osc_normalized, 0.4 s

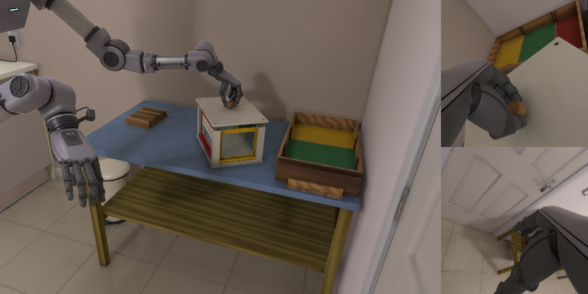R 420 -296 225, -2 -20 -98, 80 -59 11, 96, tips 15 -12 123, 26 105 124, 5 106 125, -16 106 122, -40 102 103. L 681 382 208, 0 1 -100, -91 -41 0, 20, tips 15 -29 124, 22 -64 125, 5 -65 126, -12 -58 122, -31 -60 109. Base. Camera 787 -886 673, -10 88 -46, 99 13 4

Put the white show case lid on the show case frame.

[0.000, 0.000, 0.000, 0.000, 0.000, 0.000, -1.00, 0.000, 0.000, 0.000, 0.000, 0.000, 0.000, 0.000, 0.000, 0.000, 0.000, 0.000, 0.000, 0.000, 0.000, 0.000, -0.002, -0.001, -0.052, 0.000, 0.000, 0.000, 0.89, 0.000, 0.000, 0.000, 0.000, 0.000, 0.000, 0.000, 0.000, 0.000, 0.000, 0.000, 0.000, 0.000, 0.000, 0.000, 0.000, 0.000, 0.000]
